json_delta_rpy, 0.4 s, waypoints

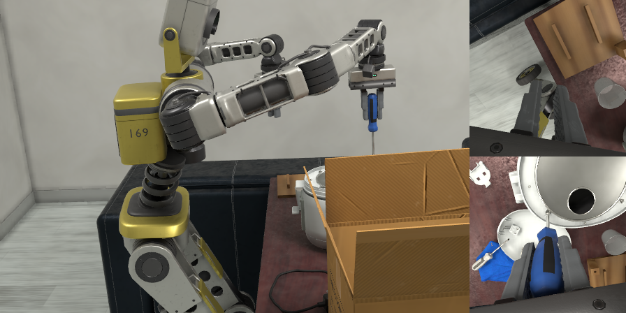R 510 24 324, 2 0 -100, -100 8 -2, 24. L 290 391 243, -1 0 -100, 69 -73 0, 15. Base. Camera 128 -1618 817, 1 94 -33, 100 -4 -7

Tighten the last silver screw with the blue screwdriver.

{"right": {"position": {"x": 1.5, "y": 3.2, "z": -6.1}, "rotation": {"roll": -0.5, "pitch": -0.4, "yaw": -51.1}, "grip": 0.00}, "left": {"position": {"x": 0.4, "y": -0.1, "z": -0.3}}}
